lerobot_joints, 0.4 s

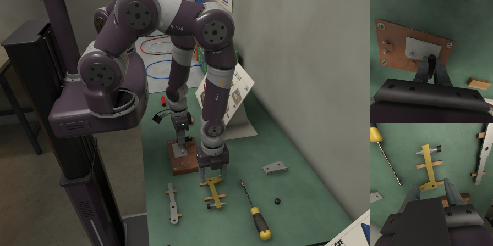R joints 6 40 54 92 -2 -7 85, 324 -217 75, 1 0 -100, -100 -1 -1, 60. L joints -42 53 38 103 0 -13 47, 251 17 62, 0 0 -100, -9 100 0, 19. Torso joints 924. Base. Camera 169 -817 758, 10 80 -59, 99 -16 -6
{"right_j1.pos": 6.0, "right_j2.pos": 40.4, "right_j3.pos": 54.0, "right_j4.pos": 92.2, "right_j5.pos": -1.8, "right_j6.pos": -7.1, "right_j7.pos": 85.0, "right_grip.pos": 64, "left_j1.pos": -42.2, "left_j2.pos": 52.9, "left_j3.pos": 37.6, "left_j4.pos": 102.9, "left_j5.pos": 0.4, "left_j6.pos": -13.3, "left_j7.pos": 47.2, "left_grip.pos": 20, "t1.pos": 924.2, "forward.pos": 0.0, "left.pos": 0.0, "turn_left.pos": 0.0}

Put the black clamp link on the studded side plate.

{"right_j1.pos": 6.0, "right_j2.pos": 40.4, "right_j3.pos": 54.0, "right_j4.pos": 92.2, "right_j5.pos": -1.8, "right_j6.pos": -7.1, "right_j7.pos": 85.0, "right_grip.pos": 64, "left_j1.pos": -42.1, "left_j2.pos": 54.9, "left_j3.pos": 37.8, "left_j4.pos": 101.2, "left_j5.pos": 0.4, "left_j6.pos": -13.8, "left_j7.pos": 47.1, "left_grip.pos": 0, "t1.pos": 924.3, "forward.pos": 0.0, "left.pos": 0.0, "turn_left.pos": 0.0}
